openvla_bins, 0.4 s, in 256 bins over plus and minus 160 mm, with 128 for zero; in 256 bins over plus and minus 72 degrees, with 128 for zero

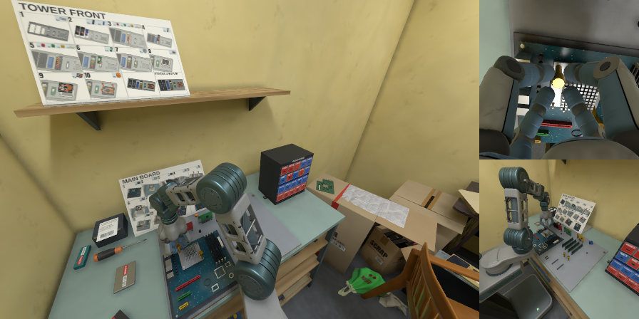R -264 365 684, 0 88 48, 99 6 -11, 22, tips 0 -21 157, 21 0 157, 0 21 157, -21 0 157. Base. Camera 739, 0 -88 -48

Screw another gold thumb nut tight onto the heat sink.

127 127 128 128 51 85 37 128 128 128 128 128 128 128 128 128 128 128 128 128 128 128
